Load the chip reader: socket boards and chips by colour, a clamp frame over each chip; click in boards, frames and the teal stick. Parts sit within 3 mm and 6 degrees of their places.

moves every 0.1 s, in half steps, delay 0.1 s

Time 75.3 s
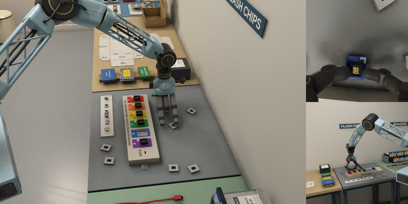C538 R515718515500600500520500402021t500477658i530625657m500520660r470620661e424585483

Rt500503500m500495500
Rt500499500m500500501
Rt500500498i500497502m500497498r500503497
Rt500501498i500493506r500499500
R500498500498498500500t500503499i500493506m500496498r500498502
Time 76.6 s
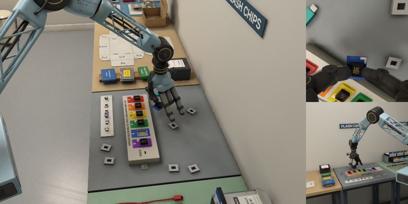C538 R510705505500600500579500439018t500477658i530609669m500518660r470610669e423567469

R476486453498410500500
R478488451498410502500
R478492451500410502500
R478494451500410502500
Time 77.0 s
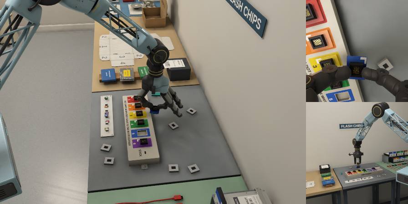C538 R505703495500600499600500501018t500477658i530609669m500518660r470610669e425558456

R476494451500410500500
R476494453500408500500
R476496453500410500500
R476500451498410502500
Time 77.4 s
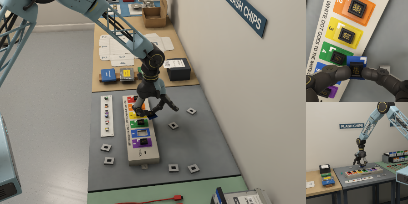C538 R500702485501600500579500562018t500477658i530609669m500518660r470610669e427552444

R476502453498410502500
R478504451500410500500
R480508455500414500500
R480512459500424500500
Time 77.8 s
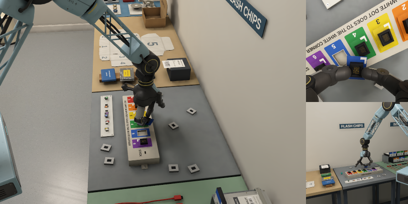C538 R495703475501600500525500597018t500477658i530609669m500518660r470610669e429548432

R485518471500442502500
R489520478500460502500
R495514488500480500500
hold
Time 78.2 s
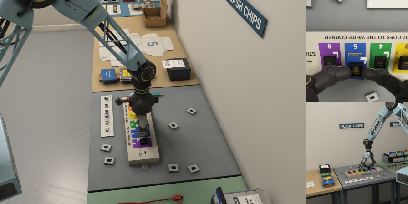C538 R493706469500600500486500599018t500477658i530609669m500518660r470610669e432548427

hold
hold
R500508500498500500500
R498516502
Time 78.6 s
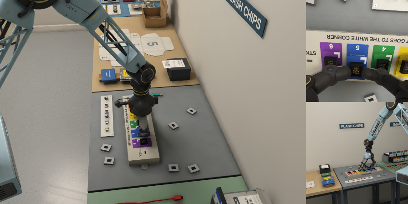C538 R493706469500600500486500599018t500477658i530609669m500518660r470610669e432548427

R498516502
R500510500t500502498m500497499r500505497
R500504498t500501500m500499500r500502499
Rt500499500m500501500r500499500
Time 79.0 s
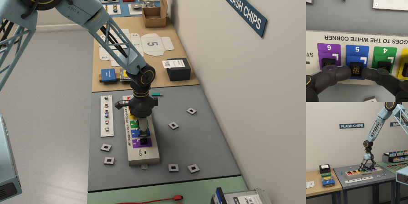C538 R492709469500600499486501599018t500477658i530609669m500519660r470611668e434549428

Rr500498501
Rt500498500m500501500r500498502
Rt500498500m500502500r500497502
Rt500496500m500504500
Rt500494500i500505496m500507500r500504497
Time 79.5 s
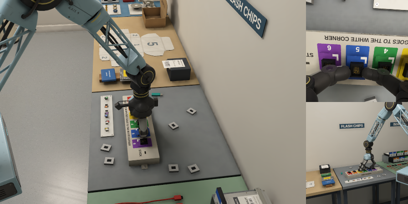C538 R492709469500600499486501599022t500475658i530609669m500520660r470608670e434549428

Rt500494500i500510492m500508500r500512491
Ri500512491r500514489
Ri500510492r500511491
Ri500507495r500507494
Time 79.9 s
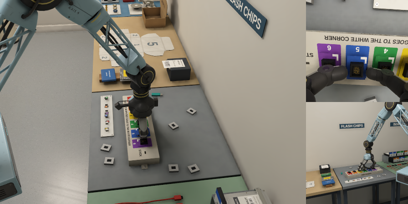C538 R492709469500600499486501599035t500470658i530619662m500528660r470619662e434549428

hold
Ri500502498
Ri500501499r500501499
R500492500r500501499e490496506
R500486500500504500500e484492505
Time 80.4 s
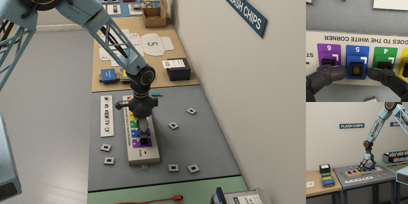C538 R492709469500600499486501599037t500469658i530624657m500529660r470624657e433549429

R502482500500522500500e484492505
R504484500500548502500
R504488502500576502500
R502494500500598500500
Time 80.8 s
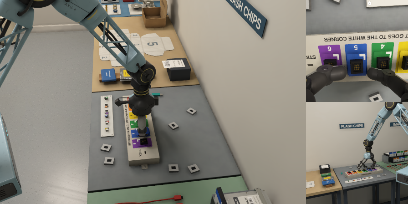C538 R493706469500600500502500600037t500469658i530625657m500529660r470624657e431548430

R500498500500606498500
R500500498500608500500
R500500498500608500500
R502502498500604500500
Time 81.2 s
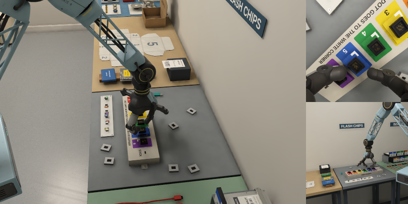C538 R493706469500600500569500573037t500469658i530625657m500529660r470624657e426548437

R500506500500586500500
R500514500500562500500
R500526500500532500500
R500536498
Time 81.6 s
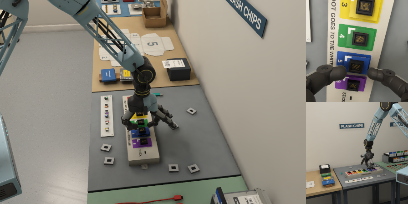C538 R493707469500600500598500518037t500469658i530625657m500529660r470624657e423549444

R500534500
R500526500
R498524500
R498528500
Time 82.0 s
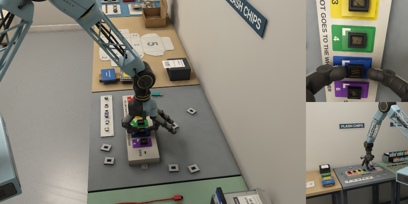C538 R493712469500600500599500513037t500469657i530625657m500529658r470624657e426552446

R498526500t500502500i500496503m500498501r500496503
Ri500493506r500494505
Ri500493506r500494505
Ri500492506r500495504
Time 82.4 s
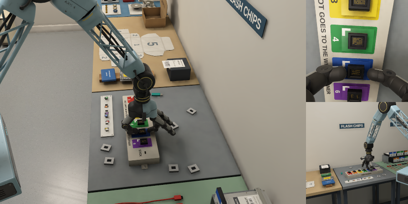C538 R493714469500600500599500514036t500469656i530620661m500528657r470620660e426553446

R500512500i500493505r500495504
R500492500t500500502i500499501m500500502r500499501
R496470504498492500500t500498502i500506495m500503503r500505497
R479462521500462498500t500496501i500510492m500505502r500508493
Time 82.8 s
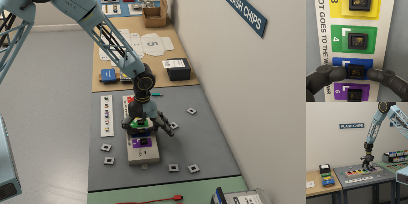C538 R493713469499600500599501514035t500469657i530614665m500528658r470616664e426553446

R462470542500430498500t500502501i500509493m500499501r500507494
R454486552500412500500t500506500m500494500
R452492554500408500500m500490500e490490494
R452494552500408500500t500505500m500495500
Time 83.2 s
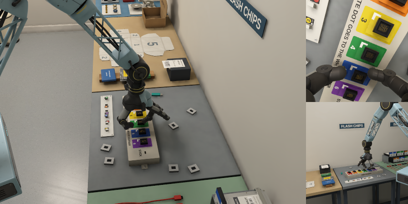C538 R486707477500600500580500560033t500471658i530625657m500527660r470625657e421548443

R452496552500408500500m500495500
R454500552500410502500m500496500
R454500552500410502500t500502500
R452500552500410500500t500504500
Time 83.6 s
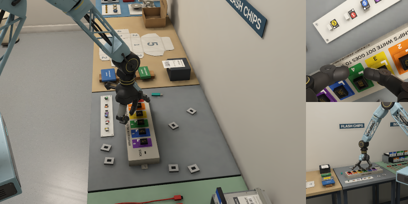C538 R476707488500600500526500597023t500474658i530625657m500520660r470625657e421547442

R452502552500410500500t500500499
R452504552500410502500t500501499i500498502m500497499r500496503
R452504554502410502500t500501500i500499500m500500501r500500501
R452506554502410500500t500501500m500499500
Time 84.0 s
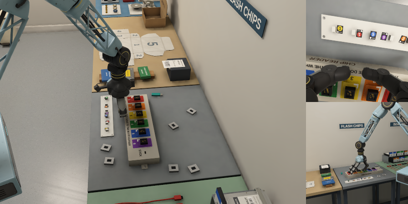C538 R467707498500600499469501595020t500476658i530625657m500519660r470624657e422548442

R452508552502410500500t500502499i500498501m500497499r500498502
R452510552500410500500t500502500i500503497m500501500r500501499
R454512552500412500500i500503497r500501499
R456514550500416500500i500503497
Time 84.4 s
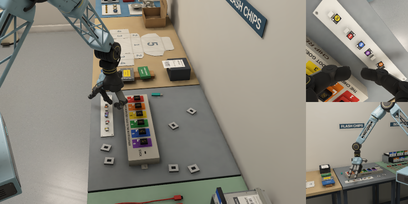C538 R456709510500600499413501549017t500478657i530618662m500517660r470623658e426551444

R460520544500424502500e519524517
R469524533500442502500i500503497
R479524523502462500500i500505496
R490514510502480500500
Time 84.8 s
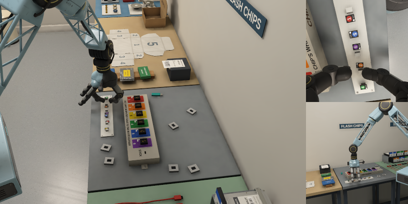C538 R449713518500600499400500505017t500478658i530616664m500519660r470624657e429555447

Ri500505496
R500500498i500505496
Ri500504496
hold
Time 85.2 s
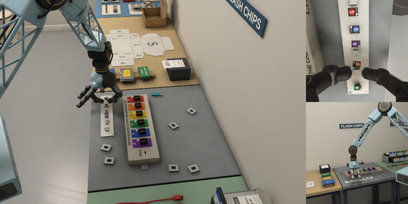C538 R448714519500600500400500496017t500478658i530621660m500519660r470624657e430556448

Ri500504496
R502506500
R500516502500502500500
R500526502
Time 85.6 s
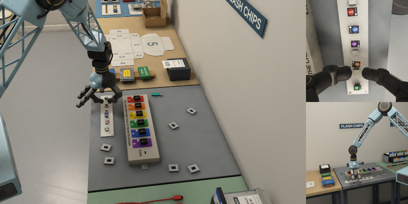C538 R448715519500600500400500497017t500478658i530621660m500519660r470624657e430557449

R500528500500502500500
R500522498
R500512498
R500506500t500504500i500503497m500497500
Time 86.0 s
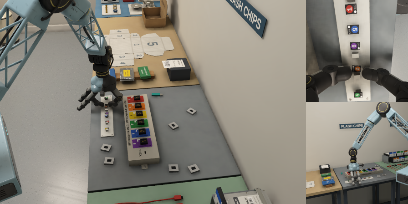C538 R448720519500600500400500498017t500478658i530621660m500519660r470624657e432560451

R500504500t500505500m500495500
Rm500495500
Rt500504500i500504496m500495500
R500502500t500499500i500504496m500499500
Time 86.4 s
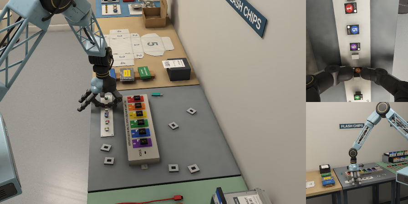C538 R448721520500600500400500498011t500482658i530620661m500516661r470624657e432560451

Rt500500499i500502498m500497498r500495504
Ri500499500r500494505
R502490500500504500500t500502499i500499501m500496498r500494505
R506466498500512500500m500497499r500494504
R516450497500534500500i500501499r500494505
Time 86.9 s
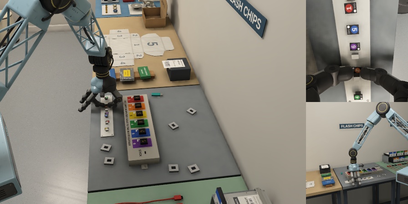C538 R448720520500600500400500499011t500481658i530616665m500515660r470619661e431560451

R530452493500566500500
R540466492500590500500r500496503
R544476492500600500500i500498501r500496503
R546480492498600500500i500497502
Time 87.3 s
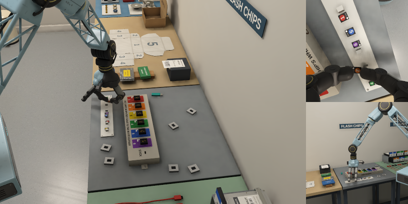C538 R453711518500600500408500540011t500481658i530617664m500515660r470614666e427554448

R546486490498598500500i500496503
R546488490500598500500i500496503
R544490490500598500500
R544492490500598500500
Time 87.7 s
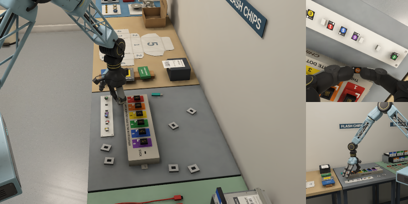C538 R464708516500600500466500594011t500481658i530612667m500515660r470611668e422553451

R544494492500598498500
R544496492500598498500
R544496490500598500500e481508531
R546498490500598500500e483512533
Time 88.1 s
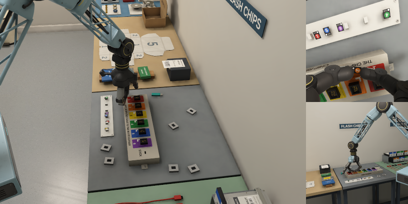C538 R472707515500600500527500596011t500481658i530611668m500515660r470611668e419554455

R544498492500598500500
R544500492500596500500
R542502492500590498500
R534504492498576498500
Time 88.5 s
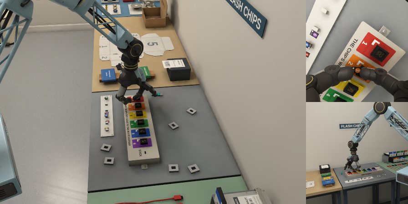C538 R482706513500600500588500548011t500481658i530611668m500515660r470611668e416558463

R522506495498556500500
R516506497500534500500
R508504498502514498500
R502500498500504498500
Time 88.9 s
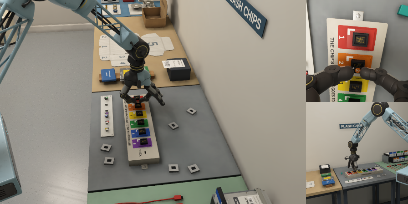C538 R487707512500600499599500515011t500481658i530611668m500515660r470611668e416560466

R498498500500500500500
hold
hold
R500508498
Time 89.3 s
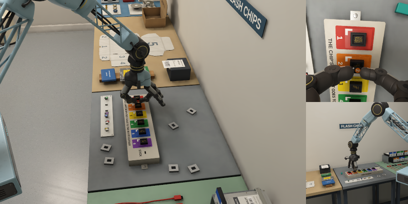C538 R487707512500600500599500513011t500481658i530611668m500515660r470611668e416560466

R500516500
R502516500t500501500m500499500
R502508500t500499500m500501500
R500502500
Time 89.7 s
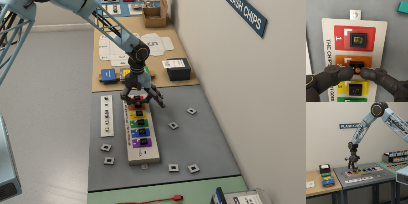C538 R487710512500600500599500514011t500482658i530611668m500515660r470611668e417561466

R500500500500502500500t500498500m500502500
Rt500498500i500506496m500503500r500506496
Rt500498500i500510493r500510493
Ri500510492r500510492
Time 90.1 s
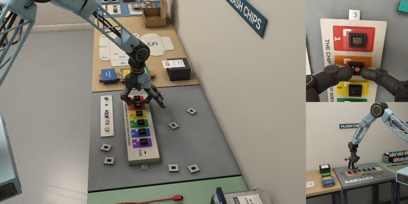C538 R487710512500600500599500513014t500480658i530613667m500517660r470612667e417561467

Rr500507494
R498498500500496500500i500505496r500505496
R492490498500482500500
R484482497500464500500i500504496
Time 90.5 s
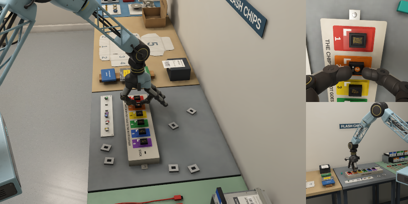C538 R487710512500600500599500515016t500479658i530621660m500519660r470624658e417560466

R474482495500436500500r500500499
R464488496500414500500
R460494496500402500500i500501499r500503497
R458496496500400500500
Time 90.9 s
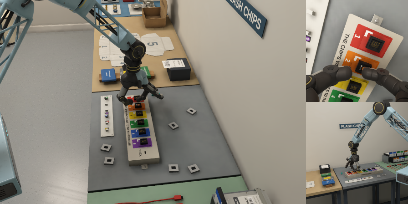C538 R482707511500600500585500553017t500479658i530624657m500519660r470621660e417557461

R458498494500400502500r500505496
R458498494500400502500r500505496
R460500496500400500500r500503497
R458500496500400500500
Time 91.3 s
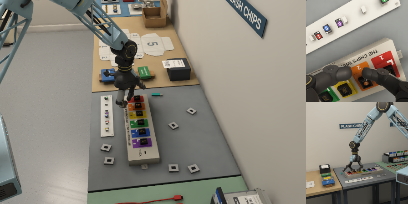C538 R473707510500600500528500596017t500479658i530624657m500519660r470624658e420553453

R458502496500400500500e511492473
R458504494500400502500r500503497e513492475
R458506494500402502500e517496475
R460508494500402500500
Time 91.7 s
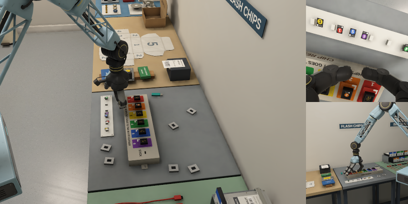C538 R464707509500600500457500590017t500479658i530624657m500519660r470622659e422550447

R460510494500400500500
R458510496500400500500
R460516496500406500500
R466520496500416500500
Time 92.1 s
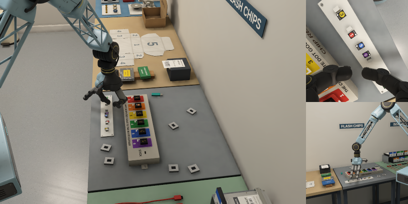C538 R456709508500600500408500539017t500479658i530624657m500519660r470622659e426550442

R474524497500436502500
R482526499500458502500
R490518498500480500500
R496506500500494500500
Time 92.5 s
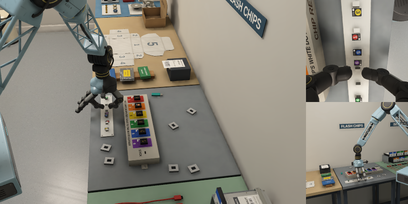C538 R450714508500600500400500491017t500479658i530624657m500519660r470622659e431553440

hold
hold
R500510498
R500520498
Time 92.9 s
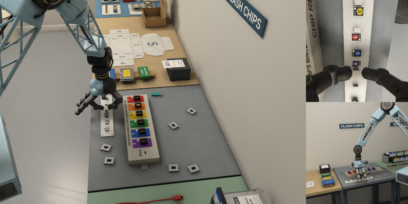C538 R449715508500600500401500488017t500479658i530624657m500519660r470622659e431553441

R500528498
R500526500
R500518500
R500510500t500502500m500498500r500502498
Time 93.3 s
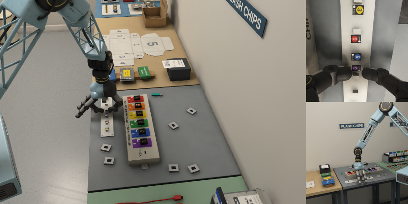C538 R449719508500600500401500489017t500479658i530624657m500519660r470622659e433556443

R500506500t500505500m500495500
Rm500495500
Rt500504500m500495500
R500502498t500499500m500499500
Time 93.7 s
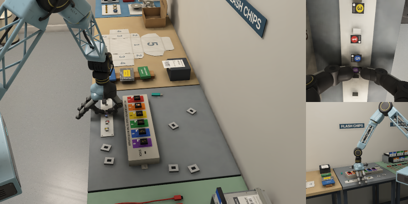C538 R449721508500600500401500489011t500482658i530624657m500516661r470621660e433556444

Rt500500499i500496504m500497498r500501499
Ri500494505r500499501
R502498498t500502499i500493506m500496498r500497502
R506478494i500495504r500498502
R513456485i500494504m500497499r500498502
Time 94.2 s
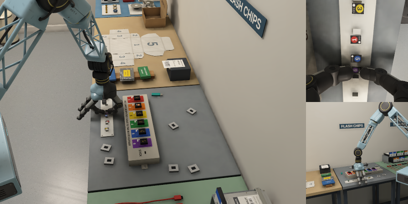C538 R449721508500600500401500489011t500481658i530619662m500515660r470619662e433556444

R536446456r500496503
R561450427i500495503r500498501
R580464408
R582474404500498500500
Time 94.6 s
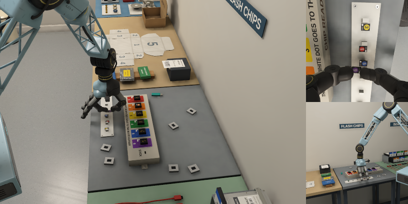C538 R459710497500600500401500489011t500481658i530612666m500515660r470612667e433549428

R582484404
R582488402
R584492402e519498437
R584494404498498500500e517500441
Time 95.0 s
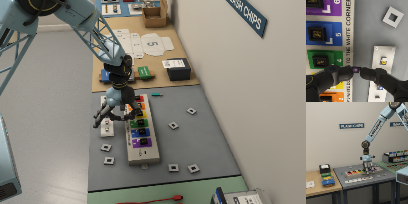C538 R475707477500600500401500488011t500481658i530612667m500515660r470611668e437548413

R578498408i500499501e520506445
R570502417e520508449
R555504435500500500500e518508461
R538506456
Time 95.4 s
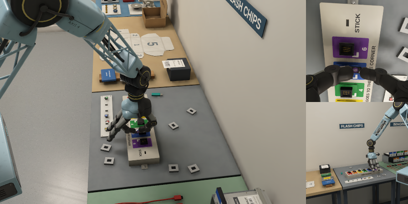C538 R489707460500600500401500487011t500481658i530611667m500515660r470611668e441549404

R519506477
hold
hold
hold
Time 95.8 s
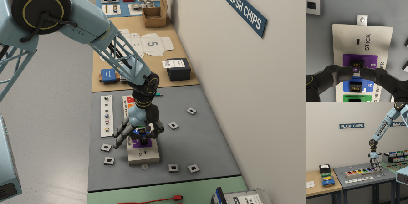C538 R494708454499600500401499486011t500481658i530611668m500515660r470611668e443550401

hold
R500508500
R500516500r500505497
R500516500t500501500m500499500r500502499
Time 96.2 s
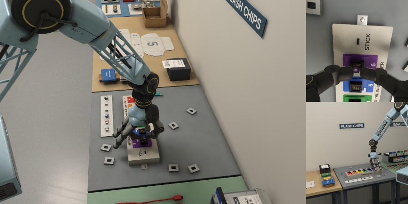C538 R494709454500600500401500487011t500481658i530611668m500515660r470611668e444551402

R500508500t500499500m500501500r500499500
R498502500
Rt500498500m500502500r500497502
Rt500497500i500506496m500503500r500504497
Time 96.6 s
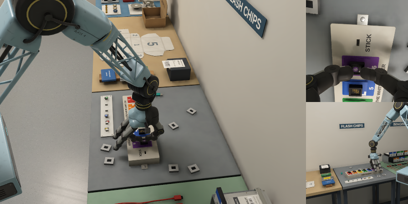C538 R494710454500600500401499487012t500481658i530611668m500516660r470610668e444551402

Rt500498500i500510493m500503500r500510493
Ri500511492r500512491
Ri500508494r500509492
R498498502i500504496r500505495
